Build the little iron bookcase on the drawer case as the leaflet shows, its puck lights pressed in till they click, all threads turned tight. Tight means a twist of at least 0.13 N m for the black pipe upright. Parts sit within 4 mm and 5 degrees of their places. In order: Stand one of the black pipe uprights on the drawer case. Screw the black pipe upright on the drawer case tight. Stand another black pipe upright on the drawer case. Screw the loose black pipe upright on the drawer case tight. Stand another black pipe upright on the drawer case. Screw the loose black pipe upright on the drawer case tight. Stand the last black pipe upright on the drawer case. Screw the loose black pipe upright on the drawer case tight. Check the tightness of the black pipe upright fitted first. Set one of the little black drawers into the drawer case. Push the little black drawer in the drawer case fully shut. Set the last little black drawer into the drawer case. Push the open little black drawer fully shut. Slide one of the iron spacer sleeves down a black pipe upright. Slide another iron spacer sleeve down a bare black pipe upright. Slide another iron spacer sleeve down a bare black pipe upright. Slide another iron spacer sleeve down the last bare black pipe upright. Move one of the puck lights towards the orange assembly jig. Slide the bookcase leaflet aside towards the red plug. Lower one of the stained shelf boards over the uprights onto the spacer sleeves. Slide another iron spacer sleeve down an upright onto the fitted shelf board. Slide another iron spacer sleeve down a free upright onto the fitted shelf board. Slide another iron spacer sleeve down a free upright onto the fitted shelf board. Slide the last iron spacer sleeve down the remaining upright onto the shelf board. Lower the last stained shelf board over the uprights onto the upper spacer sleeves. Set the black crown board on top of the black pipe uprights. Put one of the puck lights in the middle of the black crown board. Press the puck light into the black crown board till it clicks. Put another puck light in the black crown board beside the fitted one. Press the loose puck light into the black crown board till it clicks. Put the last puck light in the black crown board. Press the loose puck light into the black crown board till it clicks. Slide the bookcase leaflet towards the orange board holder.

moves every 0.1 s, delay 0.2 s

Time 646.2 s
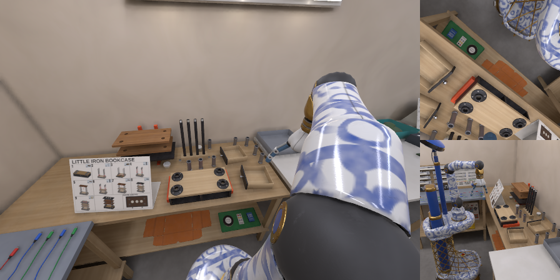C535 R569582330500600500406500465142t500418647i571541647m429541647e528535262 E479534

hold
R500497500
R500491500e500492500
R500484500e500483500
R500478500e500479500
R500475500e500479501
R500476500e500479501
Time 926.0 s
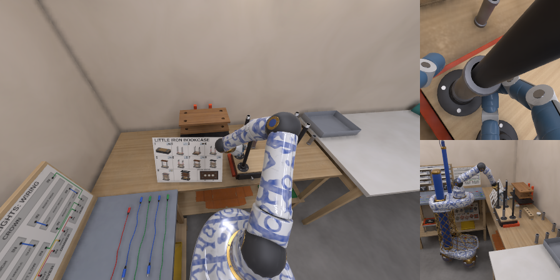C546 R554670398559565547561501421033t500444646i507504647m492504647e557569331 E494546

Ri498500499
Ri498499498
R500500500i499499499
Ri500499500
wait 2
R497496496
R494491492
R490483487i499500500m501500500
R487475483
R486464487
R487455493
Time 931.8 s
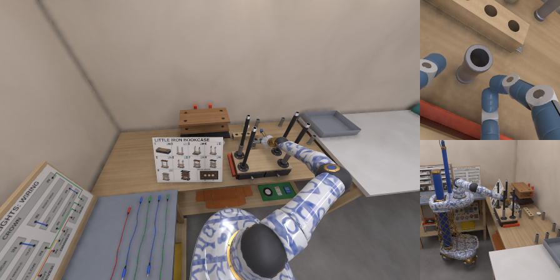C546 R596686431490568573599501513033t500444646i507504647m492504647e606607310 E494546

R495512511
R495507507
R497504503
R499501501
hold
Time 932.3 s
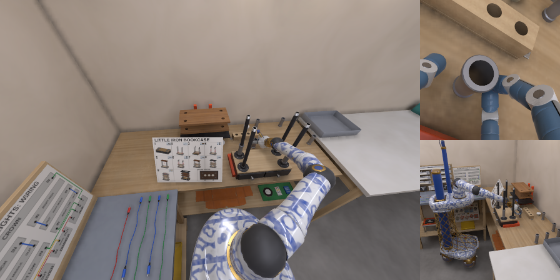C546 R594692436490568573599500513033t500444646i507504647m492504647e603617316 E494546

R500499500
hold
Rt500504500i497498500m503498500
Rt500506500i496498500m504498500
Rt500506500
Rt500505500
Rt500505500
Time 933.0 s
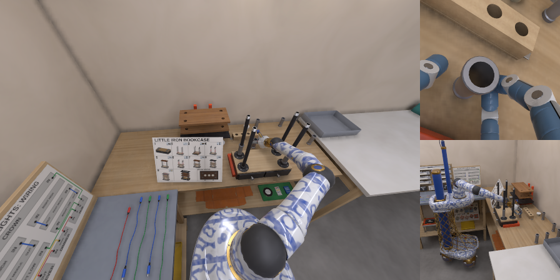C546 R593692437490568573599500513030t500447646i507504648m493504648e602617317 E494546

Rt500505500
Rt500505500
Rt500505500
Rt500505500
Rt500505500
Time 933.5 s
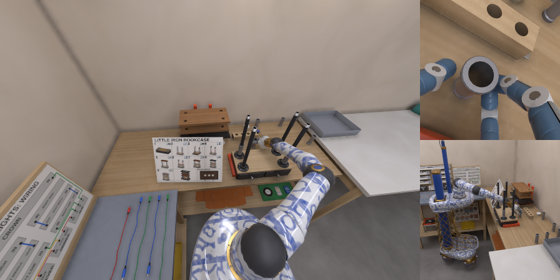C546 R593692437490568573599500513024t500455646i506503648m493503648e602617317 E494546

Rt500505500
Rt500505500
Rt500501500
Rt500505499i489494494m510495494
Rt500511497i482490488m517490488
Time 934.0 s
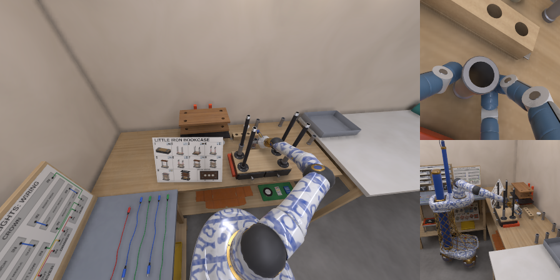C546 R593692437490568573599500513020t500462647i506504648m493503648e602617317 E494546

Rt500516495i477487483m522488484
Ri478488484
Rm522489485
R500498500
R500493500
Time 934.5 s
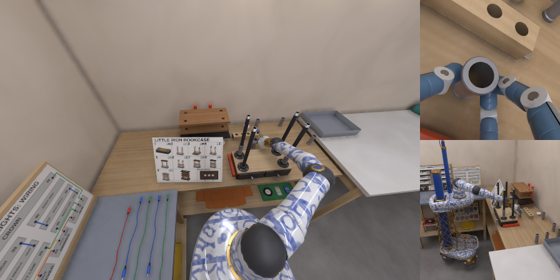C546 R593693436490568573599500513016t500463646i505502647m494502647e602617317 E494546

R500486500
R500475499500501500500
R501464499500502500500
R503456497500505500500
R505451496499508500500
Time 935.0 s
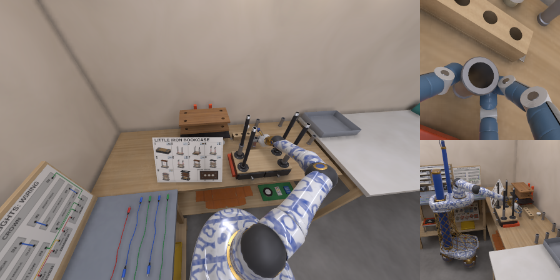C546 R594687436491568573599500513016t500463646i505502647m494501647e603612316 E494546

R507449495499509500500
R507448495500510500500
R508448494500511500500
R507447494499512500500
R508448494499512500500
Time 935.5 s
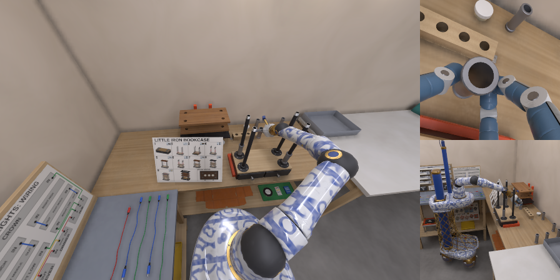C546 R597661434501568573600500498016t500463646i505502647m494501647e600588312 E494546

R509448495499511500500
R509448494500511500500
R510448493500511500500
R510449491500511500500
R511450491499511500500
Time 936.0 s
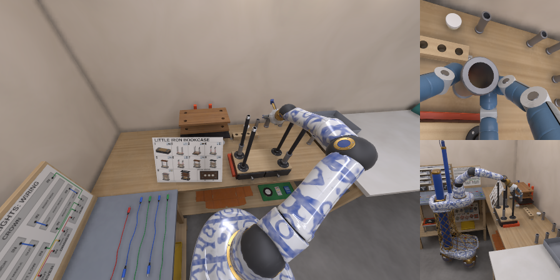C546 R602632431517568571597500477016t500463646i505502647m494501647e592570307 E494546

R513449490499511500500
R513449489500511500500
R514450488500511500500
R514451487500511500500
R515452486500511500500
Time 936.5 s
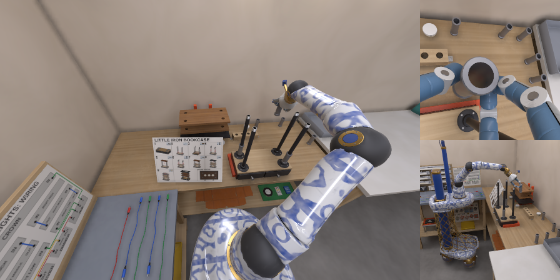C546 R609605425531569566590500457016t500463646i505502647m494501647e586559303 E494546

R517454485499512500500
R519466483499515500500
R520480482500517500500
R521499481500518499500
R520513482499518499500
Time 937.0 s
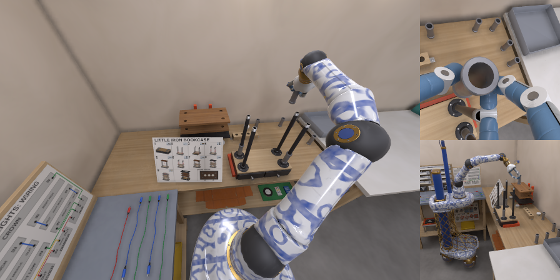C546 R618581417544570556578500438016t500463646i505502647m494501647e579554302 E494546

R515518486499514500500
R509515491500509500500
R505508494500505500500
hold
hold
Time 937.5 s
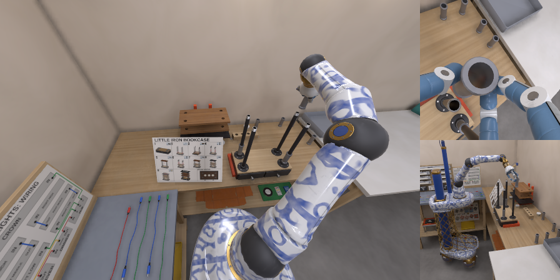C546 R627585408558570542559500419016t500463646i505502647m494501647e577552302 E494546

hold
R491500495
R484501491
R484502491500500501500
R488504494
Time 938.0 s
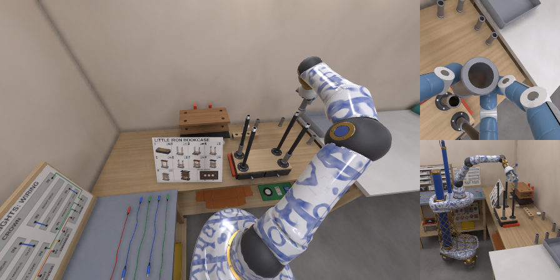C546 R625586406559570541558500418016t500463646i505502647m494501647e576551301 E494546

R494505497
R498503498
R500503499
R500505500
R499506500
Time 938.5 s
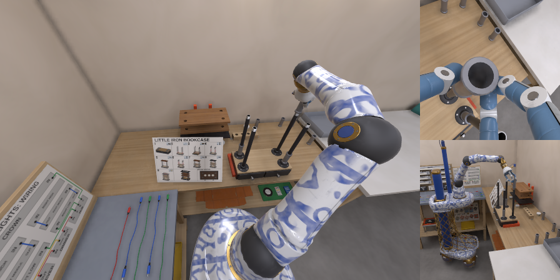C546 R621589404558570541557500418016t500463646i505502647m494501647e575548298 E494546

R499505500
R500503500
hold
hold
hold
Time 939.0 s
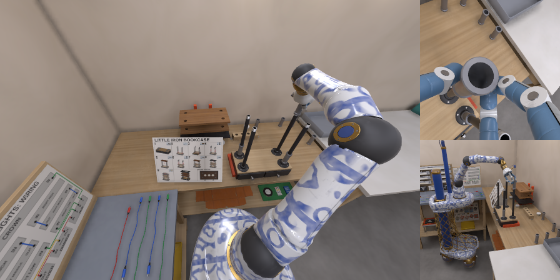C546 R621591404558570541557500418016t500463646i505502647m494501647e575548298 E494546

R500512499
R500527499
R500537500
R499542500
R499545499e508508505
R499546499e509509507
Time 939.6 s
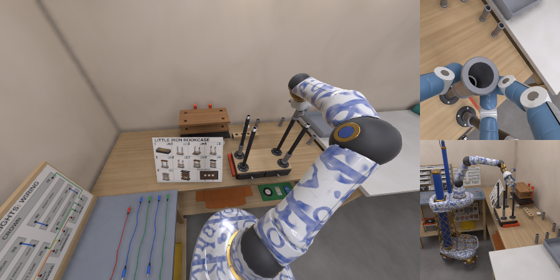C546 R621602404558570541557500418016t500463646i505502647m494501647e576549298 E494546

R500545499e508510509
R499545499e507511510
R499545499e507513512
R499544500e507514513
R499545499e508516514
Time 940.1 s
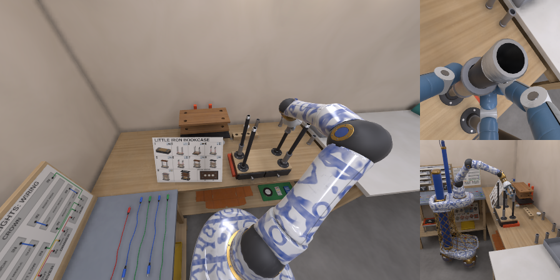C546 R621627404558570541557500418016t500463646i505502647m494501647e580554302 E494546

R499545499e508518514
R499544499e508520515
R500544500e509522515
R500541500e508522514
R499536499e507520512
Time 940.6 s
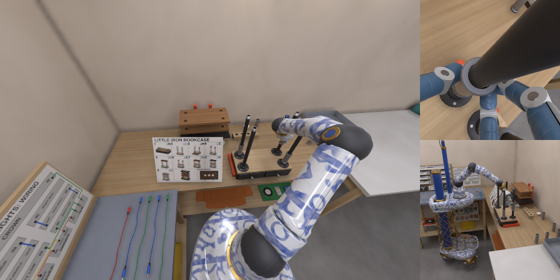C546 R621652404558570541557500418016t500463646i505502647m494501647e584564310 E494546

R499525499
R499515499
R500507499
hold
R500503500500500500500
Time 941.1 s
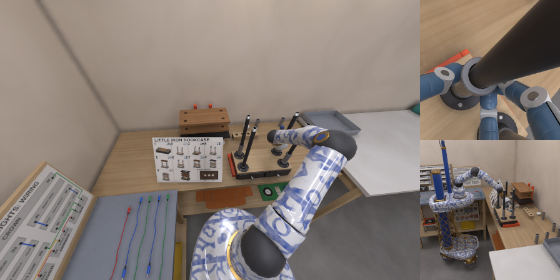C546 R621669404558570541557500418016t500463646i505502647m495501647e588573316 E494546

hold
hold
R500503500t500494500i495499497m504499497
Rt500485501i503503500m498503500
Rt500485501i502503500
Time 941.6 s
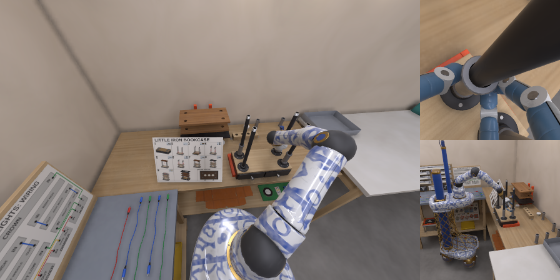C546 R621669404558570542557501418016t500463646i506501648m495501647e588573316 E494546

Rt500484500i500502499
hold
Rt500496500
Rt500501500
hold
